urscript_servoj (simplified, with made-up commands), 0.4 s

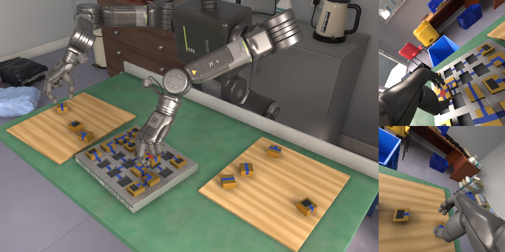R joints 104 38 -90 95 57 -86 81, 612 -192 93, 1 0 -100, 92 -39 1, 38, tips 15 21 124, 23 73 125, 6 73 125, -9 40 66, -21 39 59. L joints -42 138 38 100 78 -43 68, 596 268 78, -1 0 -100, -100 -9 1, 30, tips 15 -24 124, 24 -70 126, 6 -70 125, -10 -43 56, -22 -41 51. Torso joints 183. Base. Camera 1071 874 704, -59 -57 -57, -69 72 0
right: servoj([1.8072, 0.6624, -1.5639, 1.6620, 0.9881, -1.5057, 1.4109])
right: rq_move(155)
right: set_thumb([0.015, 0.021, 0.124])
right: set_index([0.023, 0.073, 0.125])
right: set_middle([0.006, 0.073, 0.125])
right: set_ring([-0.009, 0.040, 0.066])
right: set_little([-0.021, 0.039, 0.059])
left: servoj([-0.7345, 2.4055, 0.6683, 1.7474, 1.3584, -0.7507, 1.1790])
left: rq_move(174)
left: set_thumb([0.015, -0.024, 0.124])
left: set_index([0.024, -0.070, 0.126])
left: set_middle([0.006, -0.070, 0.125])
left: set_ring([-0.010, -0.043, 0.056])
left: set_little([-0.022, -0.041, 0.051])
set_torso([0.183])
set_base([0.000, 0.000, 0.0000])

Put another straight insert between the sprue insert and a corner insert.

right: servoj([1.7632, 0.8034, -1.5965, 1.7383, 0.9414, -1.4610, 1.4473])
right: rq_move(154)
right: set_thumb([0.015, 0.020, 0.124])
right: set_index([0.024, 0.074, 0.125])
right: set_middle([0.006, 0.074, 0.125])
left: servoj([-0.8889, 2.5345, 0.8385, 1.6139, 1.3806, -0.7675, 1.1042])
left: rq_move(214)
left: set_thumb([0.017, -0.046, 0.118])
left: set_index([0.023, -0.058, 0.123])
left: set_middle([0.005, -0.060, 0.122])
left: set_ring([-0.010, -0.044, 0.055])
left: set_little([-0.021, -0.041, 0.051])
set_base([0.000, 0.000, -0.0001])
